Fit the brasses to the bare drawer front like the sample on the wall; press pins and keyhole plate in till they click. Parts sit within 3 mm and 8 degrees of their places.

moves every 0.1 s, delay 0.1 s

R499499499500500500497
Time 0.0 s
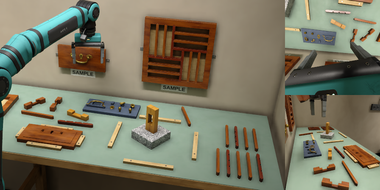C527 R447663642500600500401500485110

R502501499500498500500
R507505500500495500489
R517514501500488500500
R528524503500480500488
R539534505500472500500
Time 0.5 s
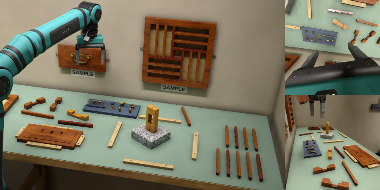C527 R450666642500600500403500477086

R547540506500467500488
R551544506500464500500
R553545506501463499488
R553545506501463499500
R552544506501463499488
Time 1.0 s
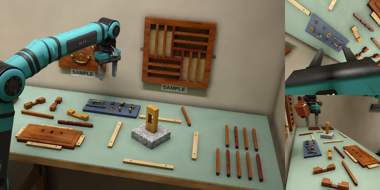C527 R471684644500600500425500434060

R551544506500464499500
R549543506500464499491
R545542506500467499500
R540540505500469500500
R530534503500476500500
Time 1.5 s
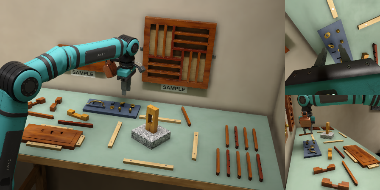C527 R492703647500600500468500405039

R518527501500484500500
R508517500500492499500
R501508499500496499497
R500502499500499500497
R499499499
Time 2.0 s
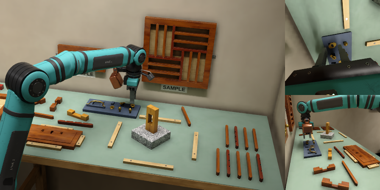C527 R499712648500600500487500401036

hold
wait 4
R499497498
R498496498
hold
hold
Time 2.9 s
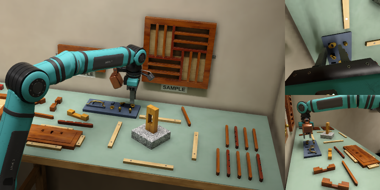C527 R498712647500600500486500401036

hold
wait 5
R500503499
R500507499500500499500
R501513500
R500514500
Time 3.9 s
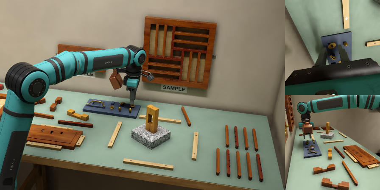C527 R498714647500600500486500401036

R500513500
R499510499
R500505499
hold
hold
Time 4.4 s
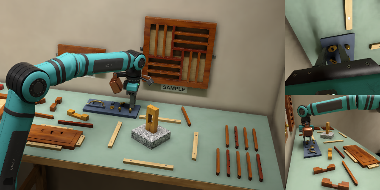C527 R499719648500600500486500401036

hold
hold
R499498499500500500464
hold
hold
hold
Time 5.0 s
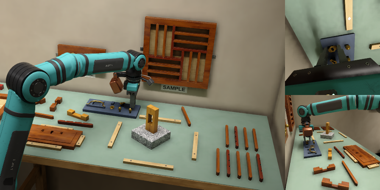C527 R499719648500600500486500401029

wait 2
R499492498501501500500
R497484497501504500500
R487475490501512500500
R474470482500520500500
R459474473500527500500
R450479466500531500500
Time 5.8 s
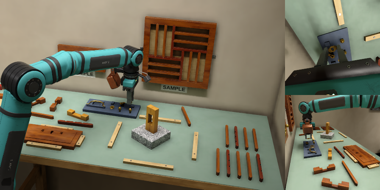C527 R494711644500600500472500404029

R444489462500533500500
R442494460500534501500
R441497460500534501500
R441498459500534501500
R441498459500534500500
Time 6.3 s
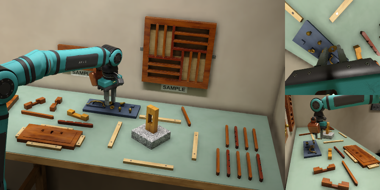C527 R470708630501600500430501428029

R440498459500535500500
R440499460500535500500
R440499460500535501500
R441499460500534501500
R441498459501534501500
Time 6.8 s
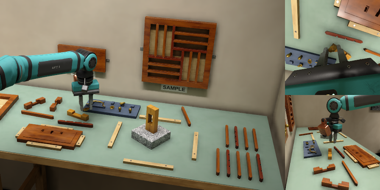C527 R445708614501600500404501471029

R441499459501534500500
R441499460500534500500
R443500462500533501500
R446501463500532501500
R450503465500530501500
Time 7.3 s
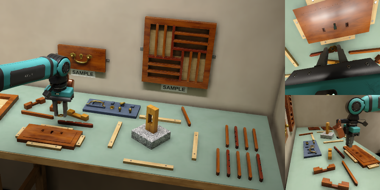C527 R420708598501600500402501520029

R455506469500527501500
R468510478500520501500
R481512487500512500500
R493510494500506500500
R498504498500502500500
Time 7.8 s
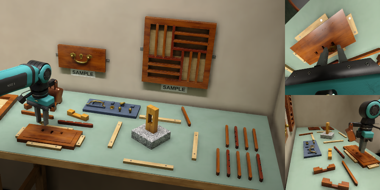C527 R405712589500600500413500549029

hold
R500499499
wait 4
R501500500
hold
hold
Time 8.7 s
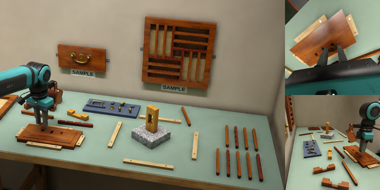C527 R405712588500600500413500550029

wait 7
R500503498
R500508498
R500513498
R499515499
R499514499
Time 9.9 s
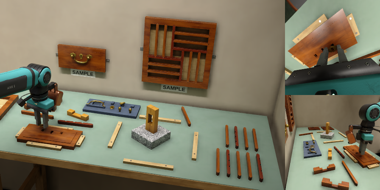C527 R405715588500600500413500550029

R499511499
R500507499
R500504499
R500502499
hold
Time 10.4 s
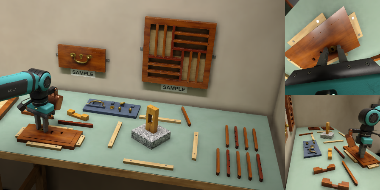C527 R405720588500600500413500550029

hold
R500500499500500500510
R500500499500500500506
hold
hold
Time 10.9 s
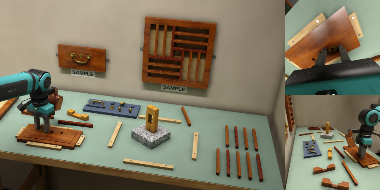C527 R405720588500600500413500550036

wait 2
R500494499
R502487500
R509477506500498500500
R518471514500496500500
R530472525500495500500
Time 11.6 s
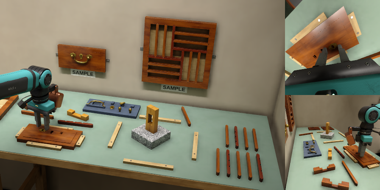C527 R406715589500600500413500549035

R540478533500494500497
R547487539500494500500
R550492541500493500500
R550496541500493500500
R550497541501493499500
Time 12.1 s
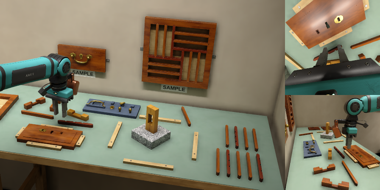C527 R424708604500600500409500541032

R550499541501493499500
R550499542501493499500
R551499542500494500500
R550499542500494500497
R550499541500494500500
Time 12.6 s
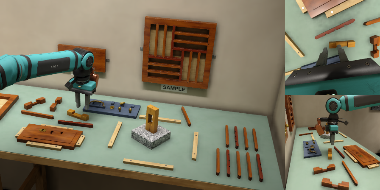C527 R445708621500600500405500532032

R548500541500493499500
R547501539500494499500
R544503537500494499500
R540507533501494499500
R534511529501495500500
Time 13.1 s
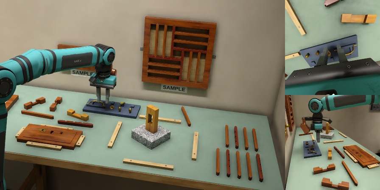C527 R466709638500600500403500523029

R523515519501496500500
R512515510
R503510502
R500504499
hold
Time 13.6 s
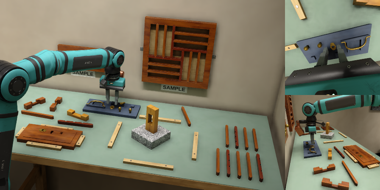C527 R474715644500600500402500519029

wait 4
R499498499
R498498500
hold
hold
hold
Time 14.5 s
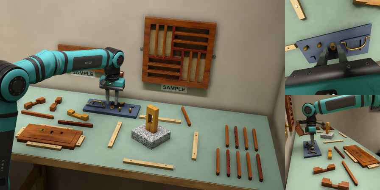C527 R474715644500600500402500519029

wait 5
R499502499
R499506499500500499500
R499511499
R500512499
R500511499
R500509498
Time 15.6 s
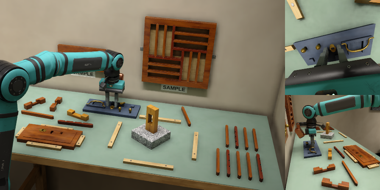C527 R474719644501600500402501519029

R499505498
R499502499
hold
hold
hold
R499498499500500500471
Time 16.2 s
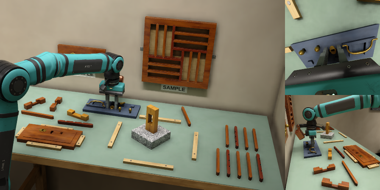C527 R474721644501600500402501519029

hold
hold
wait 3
R499492499500502500500
R498485497500504500500
R493475491500511500500
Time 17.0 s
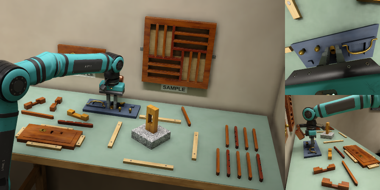C527 R474721644500600500402500519020

R486469482500519500500
R476470470500527500500
R468475460500531500500
R462484452500533500500
R460490449500535500500
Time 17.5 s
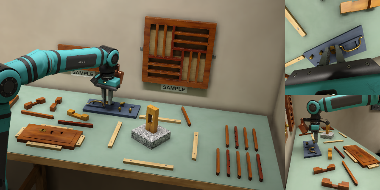C527 R467710636500600500411500546020

R459495448500536500500
R458497448500536501500
R458498448500535501500
R458499447500535500500
R459499448500535500500
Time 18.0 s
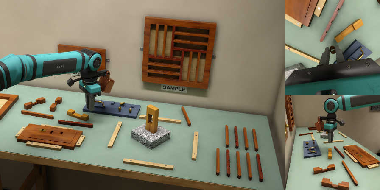C527 R450708616500600500445500584020

R459500449500535500500
R460500451500534501500
R462502453500532501500
R465505457500529500500
R470509462500526500500
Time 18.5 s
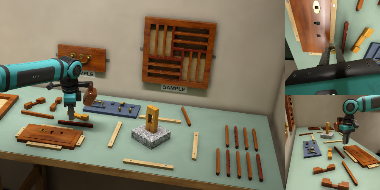C527 R432709595500600501492499600020

R479512474499519500500
R489513485499512500500
R496509494
R499505498
hold
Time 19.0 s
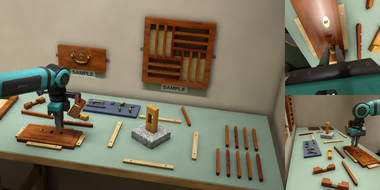C527 R424713585501600500519500598020

R500499499
hold
hold
hold
R501499499
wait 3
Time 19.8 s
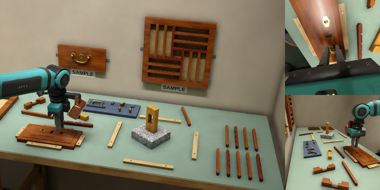C527 R424714585501600500519500598020

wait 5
R500506499501501501500
R500511500
R500515500
R500514500
R500511499
R500507499
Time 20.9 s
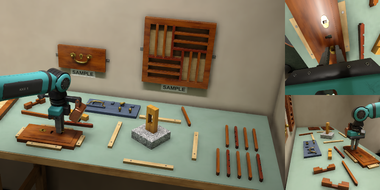C527 R424718585500600500520500598020

R500504499
hold
hold
R500500499500500500510
R500500499500500500506
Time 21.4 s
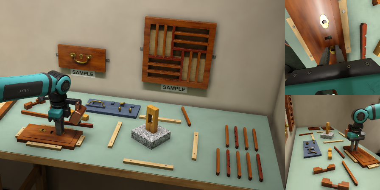C527 R424720585500600500520500598020

hold
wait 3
R500493499
R501485502
R506474513
R512469528500500500497
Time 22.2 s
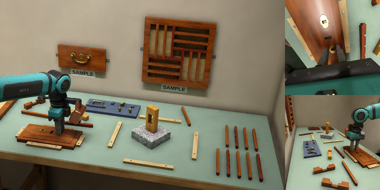C527 R424718585500600500520500598026

R520473544
R524480554
R527489560
R528494563
R528497564
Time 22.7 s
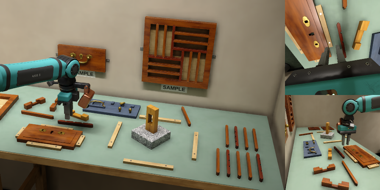C527 R432709603500600500520500598023

R528498564501500500497
R527499563
R527499563
R526500561
R525501559
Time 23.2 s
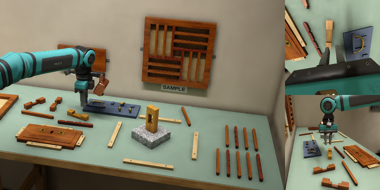C527 R445708629500600500520500598020

R524503555
R521505549500499499497
R515509535
R509512520
R503509507
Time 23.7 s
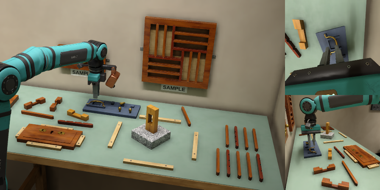C527 R455710652500600499519501598017

hold
hold
hold
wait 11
R499503499
R498507499
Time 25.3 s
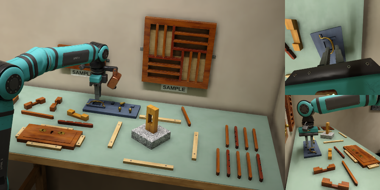C527 R456713654500600500519500598017

R498511500501501500500
R499512500
R499511499
R500510499
R499506499
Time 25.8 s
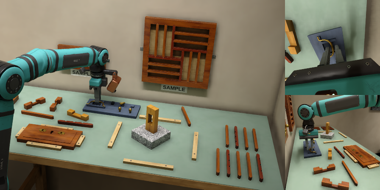C527 R456718654500600501520499598017

hold
hold
hold
R499498499500500500483
hold
hold
